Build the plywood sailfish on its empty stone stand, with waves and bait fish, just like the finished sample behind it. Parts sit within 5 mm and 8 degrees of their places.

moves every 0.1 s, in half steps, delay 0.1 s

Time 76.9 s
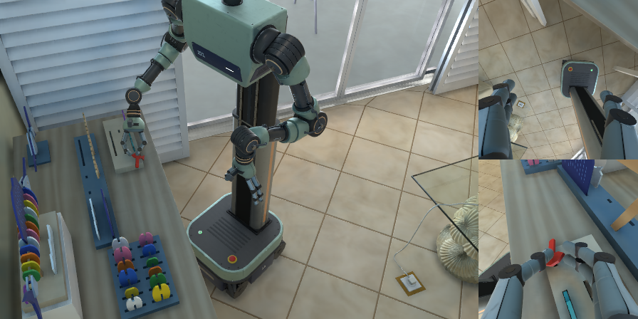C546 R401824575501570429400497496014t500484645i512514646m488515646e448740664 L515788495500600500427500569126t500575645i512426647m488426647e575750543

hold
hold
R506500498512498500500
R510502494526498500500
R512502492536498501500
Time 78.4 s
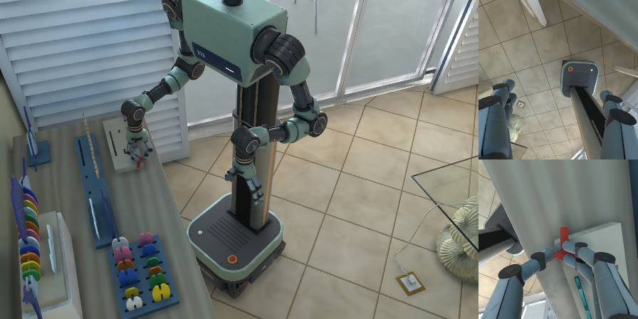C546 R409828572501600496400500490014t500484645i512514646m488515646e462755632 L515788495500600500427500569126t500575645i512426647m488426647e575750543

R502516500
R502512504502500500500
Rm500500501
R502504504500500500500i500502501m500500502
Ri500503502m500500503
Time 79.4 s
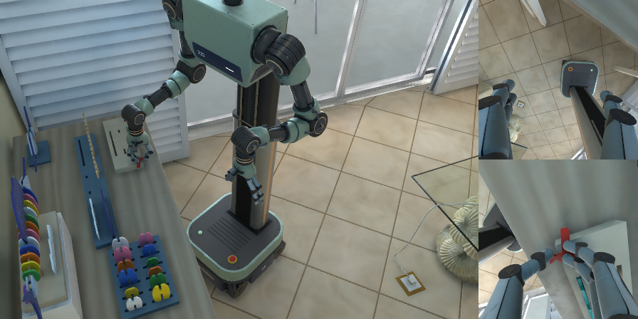C546 R409830572499600499400499500014t500484645i512516648m488514648e462755629 L515788495500600500427500569126t500575645i512426647m488426647e575750543

R502506502500540498500
R502506502498540500500
R502506502498540500500
R502506502498540498500i500499499m500499499
R502506502500540498500i500498499m500498499
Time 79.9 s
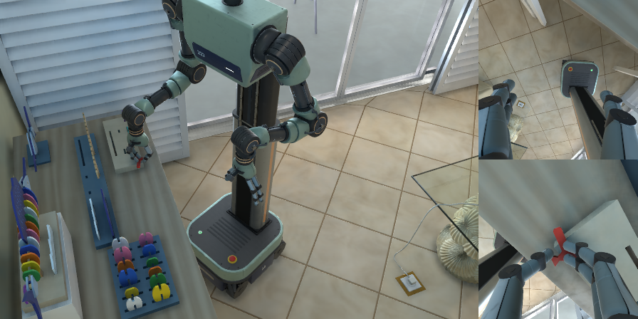C546 R409830571499600499406499533014t500484645i512515647m488515647e463755629 L515788495500600500427500569126t500575645i512426647m488426647e575750543

R502504502500540498500i500497499m500497499
R500504500498540500500
R500502500498540500500m500500501
R500502500498542500500i500502501m500502502
R500502500500540498500
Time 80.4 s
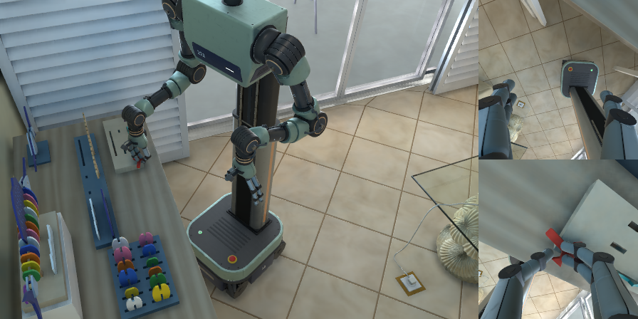C546 R409830571499600499423499564011t500484645i512512646m488513646e463755629 L515788495500600500427500569126t500575645i512426647m488426647e575750543

R498502500500540498500i500504501m500503501
R498504502500540500500i500505502m500504502
R498504502498540500500i500505502m500505502
R500504504498540500500i500505502m500506502
R500504504498540500500
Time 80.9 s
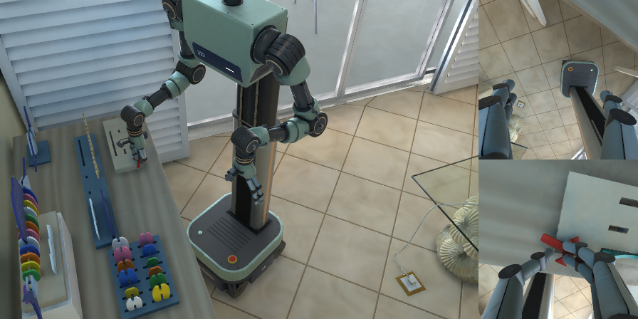C546 R408830571499600500449500586014t500484645i512515647m488515647e462756628 L515788495500600500427500569126t500575645i512426647m488426647e575750543

R498506504500540500500i500503501
R498506506500540500500i500502500m500503501
R498506506500540498500i500501500m500501501
R500506506498538498500
R500506504498526500500
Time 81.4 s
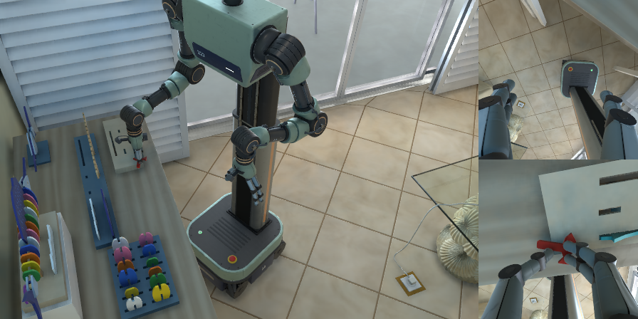C546 R407830572499600500481500598015t500484645i512516647m488517647e461756628 L515788495500600500427500569126t500575645i512426647m488426647e575750543

Ri500498499m500496499
Ri500497499m500495499
Ri500496500m500494499
R502502502500498498500i500499500m500496499
R502496500500482498500i500501500m500501500
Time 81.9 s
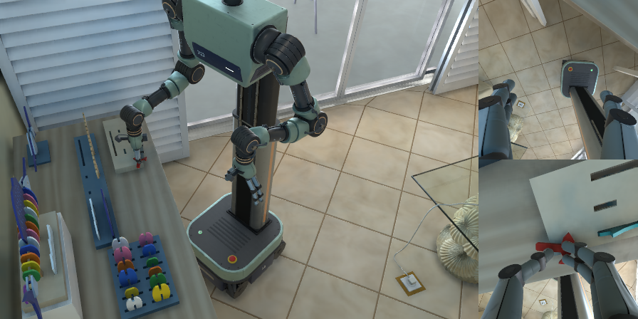C546 R407830572499600500485500599011t500485645i512513646m488512646e461756629 L515788495500600500427500569126t500575645i512426647m488426647e575750543

R500492498500464500500t500499500i500503500m500504500
R500490496498446500500t500496500i500505500m500507501
R500494496500434500500t500494500i500507500m500507500
R500498496500426500500m500506500
R500500494500426500500
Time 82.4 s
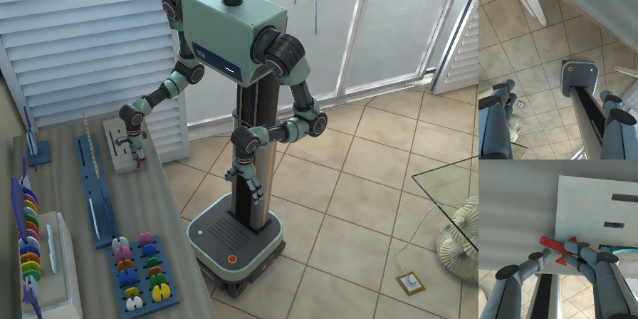C546 R407829571499600500442500581023t500479645i512519646m488519646e461756628 L515788495500600500427500569126t500575645i512426647m488426647e575750543

R500500494500426498500
R498498494500426498500
R498498494500426500500
R500498494500428500500
R500498494500430500500
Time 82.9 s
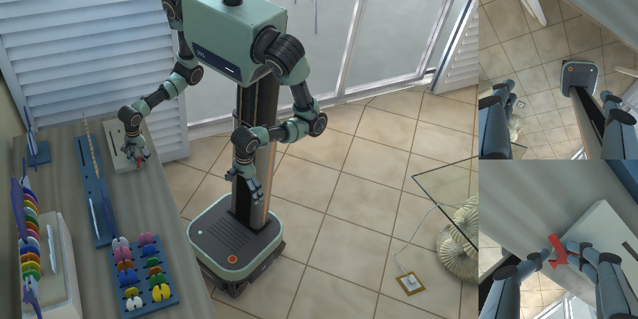C546 R407829569500600500404500529026t500478645i512521646m488521646e460756626 L515788495500600500427500569126t500575645i512426647m488426647e575750543

R500500494500438500500
R500506498500456500500
R502512500500476500500
R500516500500490500500
R500516500
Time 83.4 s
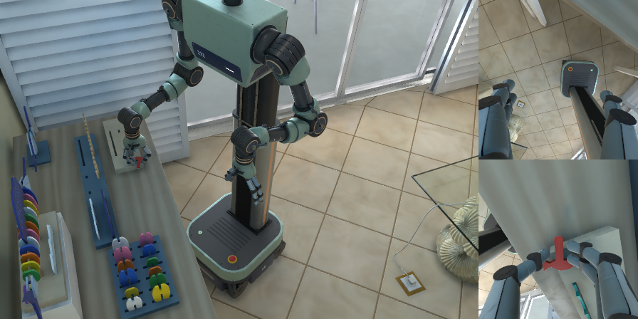C546 R407831568500600500400500495026t500478645i512521646m488521646e460756625 L515788495500600500427500569126t500575645i512426647m488426647e575750543

R500510500
Rm500501501
R504504502m500501502
hold
Rm500501502
Rt500504500i500496500m500497501
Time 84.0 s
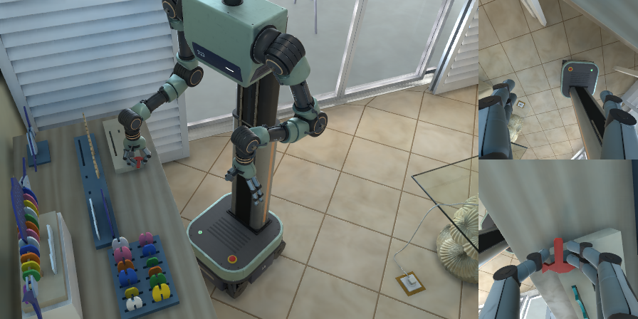C546 R406832568499600500400499495025t500478645i512521646m488520646e460756624 L515788495500600500427500569126t500575645i512426647m488426647e575750543

hold
Rm500496501
Rt500504500i500496500
Ri500496500m500496500
Rt500504500i500496500m500495500
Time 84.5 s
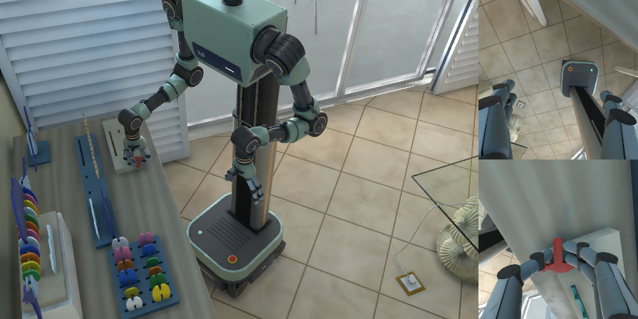C546 R406832568499600500400499495016t500484645i512515646m488518646e460756624 L515788495500600500427500569126t500575645i512426647m488426647e575750543

Rt500504500i500496500
Ri500496500
Ri500496500m500496500
Rt500499500i500501500
R504506502t500503499i500498499m500499500
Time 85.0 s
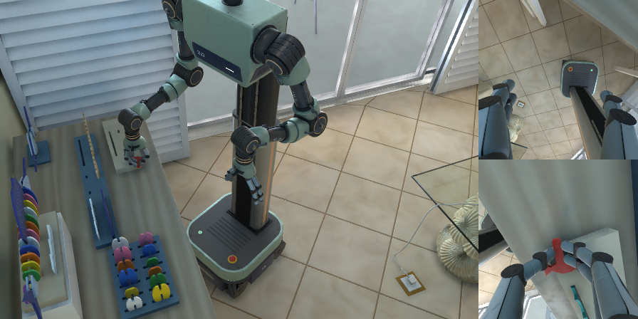C546 R406832568499600500400499495011t500486645i512512647m488515646e460756624 L515788495500600500427500569126t500575645i512426647m488426647e575750543

Rt500506498i500496498m500498499
hold
hold
R502502502496500498500
R502500504490504498500
